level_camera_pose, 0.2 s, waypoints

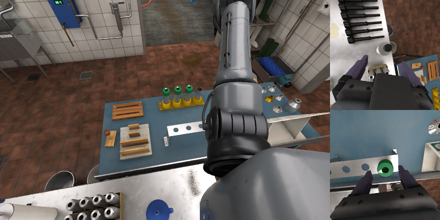R 302 712 476, 0 100 0, 97 0 23, 72. L -503 509 -10, -38 91 19, 20 -12 97, 94. Base. Head -83 54. Camera 934, 0 80 59, 100 0 0
R575678369500600500597500523072 L374627247462591519520488597094 B500500500 E500500

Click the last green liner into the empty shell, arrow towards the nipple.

R576679368500600500597500523072 L374627248
